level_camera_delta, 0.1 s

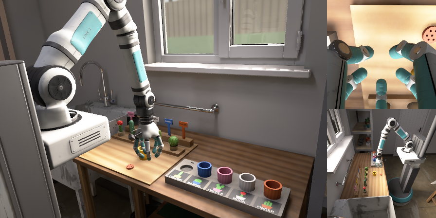R -97 516 973, 0 100 0, 0 0 100, 48, tips 0 -32 147, 30 -10 147, 18 26 146, -19 26 147, -30 -10 147. Base. Camera 1383, -2 31 95, 100 7 0

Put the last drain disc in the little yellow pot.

R454512518500500501501t500500500i500500500m500500500r501501500l500500500
